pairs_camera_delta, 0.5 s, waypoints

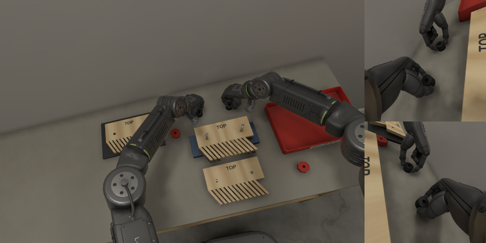R 182 -63 896, 4 51 86, -79 -52 34, 14, tips 12 21 104, 13 58 105, 5 37 53, -8 36 47, -18 35 43. L 63 -35 899, 22 47 85, -52 80 -31, 14, tips 13 -21 104, 13 -58 105, 5 -38 53, -9 -36 47, -18 -35 43. Base. Camera 814, -11 -43 -90

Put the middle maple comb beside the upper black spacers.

R: position x=-4 y=-18 z=-41 rotation rx=-1.6 ry=+0.4 rz=+10.7 grip=+11 thumb thumb_x=+0 thumb_y=-8 thumb_z=+0 index index_x=+0 index_y=+7 index_z=+0 middle middle_x=+0 middle_y=-1 middle_z=+5 ring ring_x=+0 ring_y=-2 ring_z=+3 little little_x=+0 little_y=-1 little_z=+2 | L: position x=-6 y=-17 z=-41 rotation rx=-2.0 ry=+0.1 rz=-10.9 grip=+9 thumb thumb_x=+0 thumb_y=+7 thumb_z=+0 index index_x=+0 index_y=-6 index_z=+0 middle middle_x=+0 middle_y=+1 middle_z=+5 ring ring_x=+0 ring_y=+1 ring_z=+3 little little_x=+0 little_y=+0 little_z=+3 | base forward=+0 left=+0 turn_left=+0.0
